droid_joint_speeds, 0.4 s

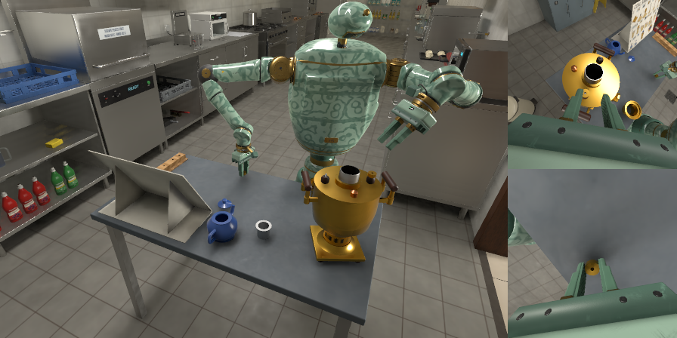R joints 30 90 -86 130 52 -55 22, 190 -395 29, 0 -1 -100, 81 -58 0, 24. L joints 96 31 -70 80 128 -86 -1, 589 64 406, 16 -62 -77, -96 -26 1, 34. Torso joints 318. Base. Camera 1390 -265 788, -85 -6 -52, -7 100 0

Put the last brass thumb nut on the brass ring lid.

[0.36, 0.04, 0.52, 0.39, 1.00, -0.83, -0.66, 0.87, 0.00, 0.00, 0.00, -0.01, 0.00, 0.00, 0.00, 0.69, 0.000, 0.000, 0.000, 0.000]
